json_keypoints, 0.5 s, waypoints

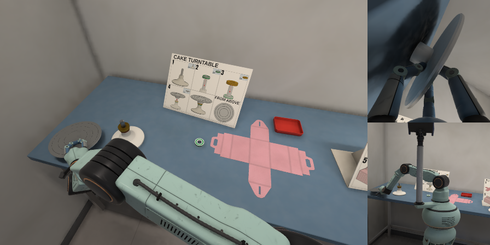R 661 468 56, 95 18 -24, 23 4 97, 0, tips 0 -13 146, 4 4 145, -5 4 145. Base. Head -20 47. Camera 43 182 708, 65 -23 -73, -34 -94 0
{"arm": {"points": [546.0, 446.1, 84.7, 658.2, 467.5, 46.5, 663.0, 468.3, 66.3], "thumb": [0.0, -13.0, 146.5], "index": [4.5, 3.6, 145.0], "middle": [-4.7, 3.6, 145.0]}, "base": [0.0, 0.0, 0.000], "head": [-0.347, 0.815]}

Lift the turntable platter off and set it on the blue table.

{"arm": {"points": [545.6, 446.1, 83.6, 653.8, 466.6, 28.0, 666.8, 469.1, 84.0], "thumb": [0.0, 17.7, 125.7], "index": [-27.9, -15.6, 112.5], "middle": [27.0, -15.7, 112.3]}, "base": [-0.2, 0.0, 0.000], "head": [-0.344, 0.813]}
